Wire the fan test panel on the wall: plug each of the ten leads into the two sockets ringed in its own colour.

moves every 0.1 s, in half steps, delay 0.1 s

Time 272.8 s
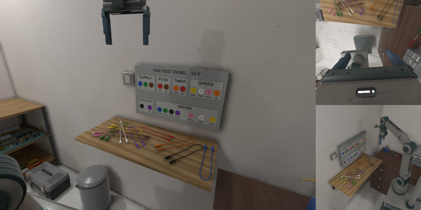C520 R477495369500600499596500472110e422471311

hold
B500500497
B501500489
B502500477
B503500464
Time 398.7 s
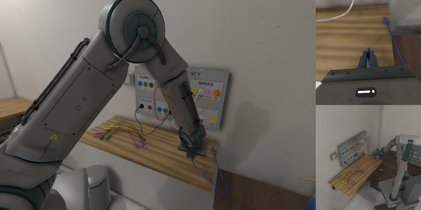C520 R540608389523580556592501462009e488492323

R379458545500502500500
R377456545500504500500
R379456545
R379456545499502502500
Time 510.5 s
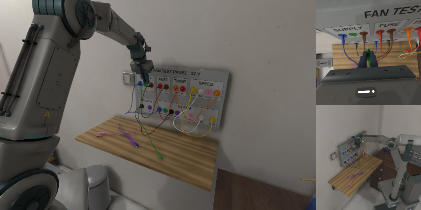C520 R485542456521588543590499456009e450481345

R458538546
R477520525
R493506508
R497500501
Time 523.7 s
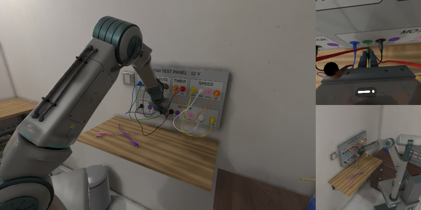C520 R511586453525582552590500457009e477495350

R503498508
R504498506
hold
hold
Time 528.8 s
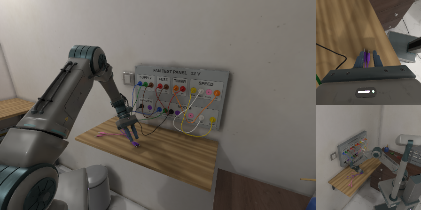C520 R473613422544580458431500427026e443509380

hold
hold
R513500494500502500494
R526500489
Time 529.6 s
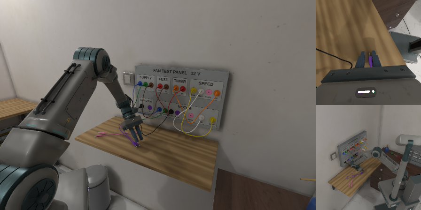C520 R480614421543580457430500429020e446510380

R503526499
R500524500
R500516500
R498506499501500498518
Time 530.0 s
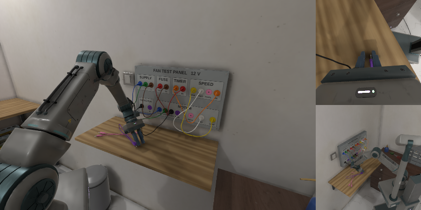C520 R482619420543580457429500429020e447512382

R493500502
R486500503500500500519
R478500507
R476498508
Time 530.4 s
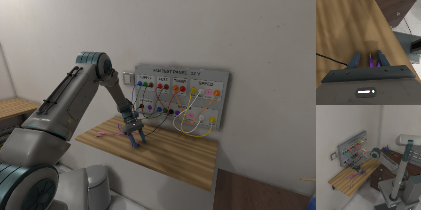C520 R480620421543579457429500429056e446513383

R483498506
R492494505
R493482506
R491468512500500500470
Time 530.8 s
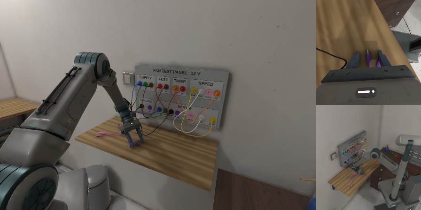C520 R477619422543579457430500429056e444513383

R489466513
R489474513
R493486508
hold
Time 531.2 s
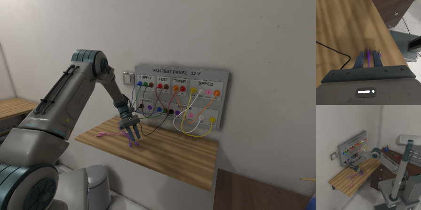C520 R475613424543579457429500429026e443511382

hold
hold
hold
hold
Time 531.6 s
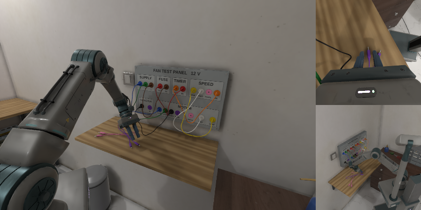C520 R474613425543579457430500429026e443511382

hold
hold
hold
R500502500502500501500
R500506500503500503500
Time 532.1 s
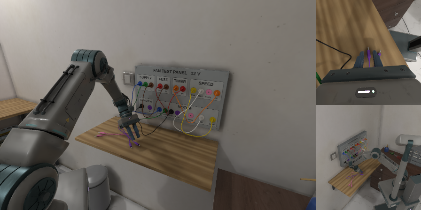C520 R474613425543579457430500429026e443511382

R503516499503500503500
R503526499503500503500
R501532498
R500530500
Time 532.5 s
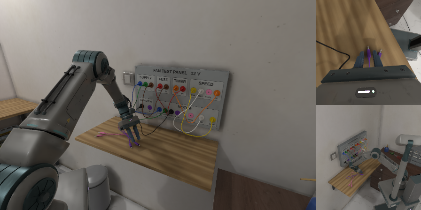C520 R475617425542581459430500429026e444512382

R500520500e508512507
R500512500
hold
hold
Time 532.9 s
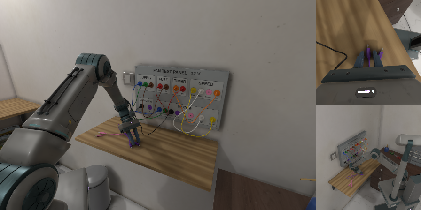C520 R475620425542581459430500429026e445514384

R500502500500500500474
hold
hold
hold
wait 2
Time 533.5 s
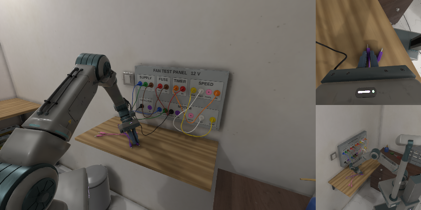C520 R475620425542581459430500429010e445515384

R501492498
R498478495
R488460476
R478452453
R466454433501496503500
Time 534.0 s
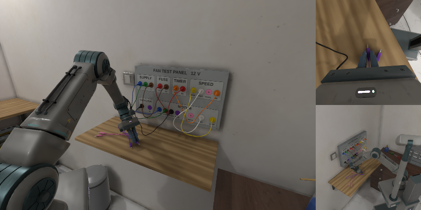C520 R474616423542581459430500429010e444511381

R458462426500492504500
R456460438502484507500
R460450461505474510500
R467430502506464513500
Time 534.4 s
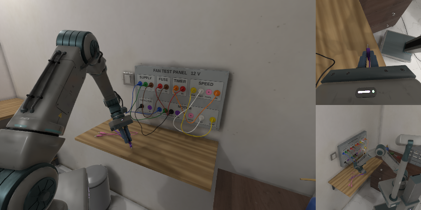C520 R466608409542583463434499425010e440497370

R475412537508456514500
R479396565510448513500
R478384573511444511500
R475376574510444508500
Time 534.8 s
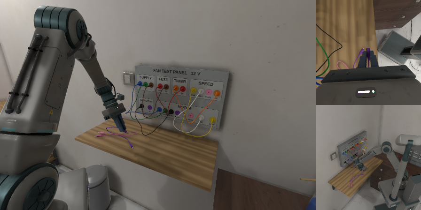C520 R460591415543588481460499408010e438486356

R473376575510444506500
R472376577509444504500
R475376576511444500500
R475374576512442496500
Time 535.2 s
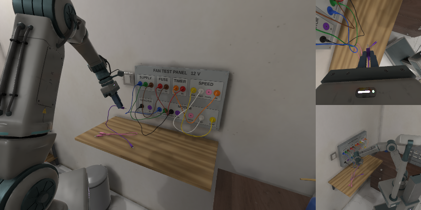C520 R454565431541591504500505400010e438481347

R472376577513442494500
R470374576514444492500
R471376575513444490500
R471374575514446486500
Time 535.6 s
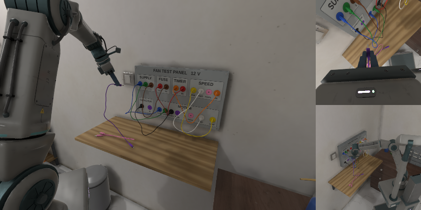C520 R449539447538588528540512409010e437479344

R471374575515446482500
R471376575516446481500
R472380573517448479500
R474386567518452477500
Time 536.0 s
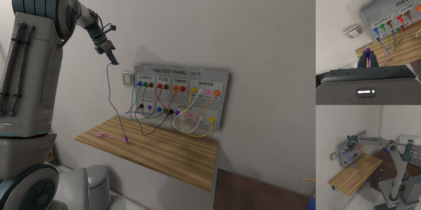C520 R443513462532581550573513433010e437481348

R474398561518454477500
R479418550515462478500
R485438537514470482500
R489460524510480487500
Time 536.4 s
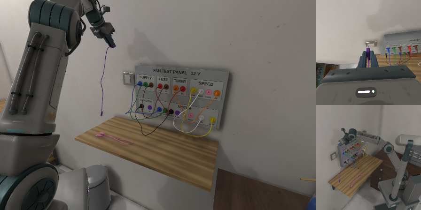C520 R438491475525570567592505460010e436486356

R493476512505488491500
R495490507
hold
hold
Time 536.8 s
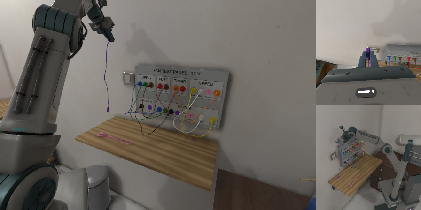C520 R436485478523565572595500470010e436488359

hold
hold
hold
hold
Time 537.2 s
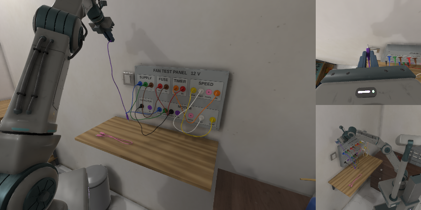C520 R436485479523565572595500470010e435488359

hold
hold
hold
hold
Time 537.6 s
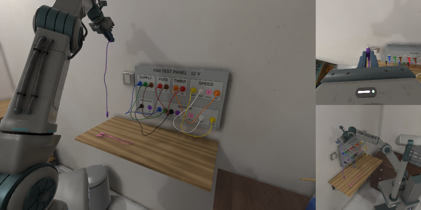C520 R436485479523565572595500470010e435488359

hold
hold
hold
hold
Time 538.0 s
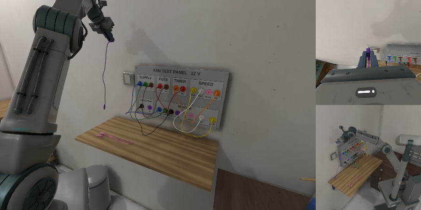C520 R436485479523565572595500470010e435488359

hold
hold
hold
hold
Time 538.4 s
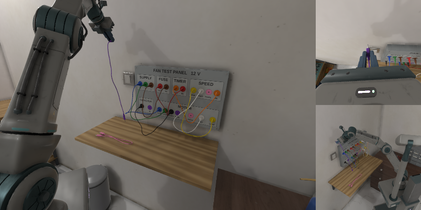C520 R436485479523565572595500470010e435488359

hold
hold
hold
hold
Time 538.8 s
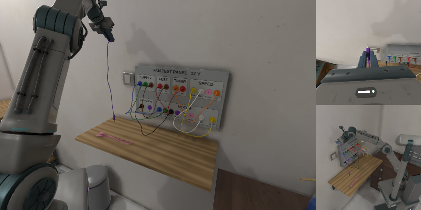C520 R436485479523565572595500470010e435488359

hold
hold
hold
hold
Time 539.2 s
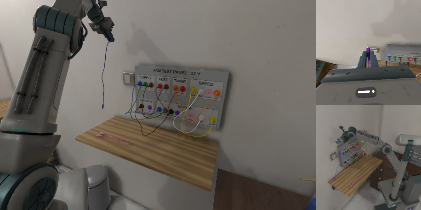C520 R436485479523565572595500470010e435488359

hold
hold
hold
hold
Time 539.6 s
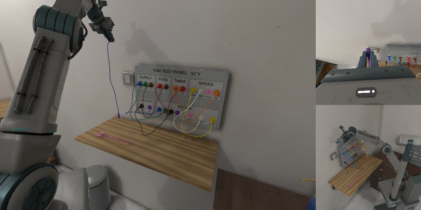C520 R436485479523565572595500470010e435488359

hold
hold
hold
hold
